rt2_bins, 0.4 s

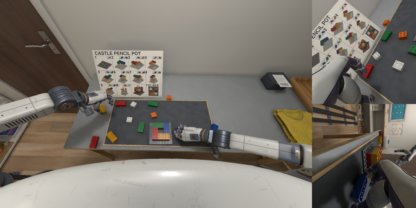R 359 -157 29, 69 18 -71, -25 97 0, 50, tips 15 1 125, 16 89 126, 6 43 74, -10 40 66, -22 39 59. L 451 260 141, 0 0 -100, -82 57 0, 54, tips 15 -12 125, 24 -81 126, 7 -82 125, -10 -40 66, -21 -39 59. Base. Head -1 58. Camera 119 -1 696, 53 -1 -85, -2 -100 0

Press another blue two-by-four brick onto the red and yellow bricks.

0 129 128 127 128 128 128 139 128 131 128 128 124 128 128 128 128 128 128 128 128 128 128 128 128 128 128 128 128 111 128 128 128 128 128 128 128 128 128 128 128 128 128 128 128 128 128 128 128 128
